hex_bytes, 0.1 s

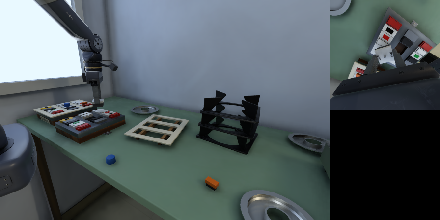R -292 175 662, 0 100 0, 25 0 -97, 44. Base. Camera 1085, 0 32 95, 100 -1 0

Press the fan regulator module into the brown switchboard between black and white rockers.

7D688981B80D7FE9D8B63800800800
